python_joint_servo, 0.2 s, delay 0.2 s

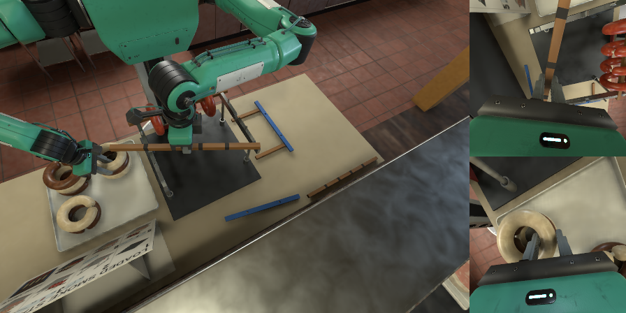R joints 89 80 -122 127 -97 48 150, 381 -317 85, 2 35 -94, 96 -26 -7, 33. L joints 93 9 -81 87 92 -99 -36, 569 -59 341, 1 0 -100, -91 41 -1, 13. Torso joints 683. Base. Camera 885 -121 864, -39 27 -88, 45 89 7
right.servo_j([1.545, 1.390, -2.130, 2.222, -1.695, 0.830, 2.618])
right.gripper.move(0.033)
left.servo_j([1.626, 0.166, -1.415, 1.518, 1.608, -1.730, -0.631])
left.gripper.move(0.013)
torso.move(0.683)
base.move(0.000, 0.000, 0.000)

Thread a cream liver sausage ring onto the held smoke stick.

right.servo_j([1.561, 1.405, -2.115, 2.239, -1.681, 0.857, 2.616])
right.gripper.move(0.000)
left.servo_j([1.626, 0.166, -1.415, 1.519, 1.608, -1.730, -0.630])
left.gripper.move(0.000)
